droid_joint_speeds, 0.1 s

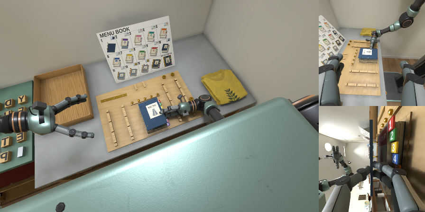R joints -1 17 60 106 -88 57, 385 -151 78, 16 98 -7, 5 -8 -100, 0, tips 0 -9 145, 12 8 146, -12 7 146. L joints -2 38 122 96 -85 30, 380 144 317, 0 -87 -50, -100 0 0, 126, tips 0 75 145, 12 -74 147, -12 -74 147. Torso joints 836. Base. Camera 109 -23 777, 41 -16 -90, -37 -93 0

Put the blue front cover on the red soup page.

[-0.11, 0.03, 0.27, -0.05, 0.11, 0.13, 1.00, 0.000, 0.000, 0.000, 0.000, 0.000, 0.000, 0.000, 0.000, 0.000, -0.01, 0.02, 0.02, 0.01, 0.02, 0.00, 0.00, 0.000, 0.000, 0.000, 0.000, 0.000, 0.000, 0.000, 0.000, 0.000, 0.000, 0.000, 0.000, 0.00]
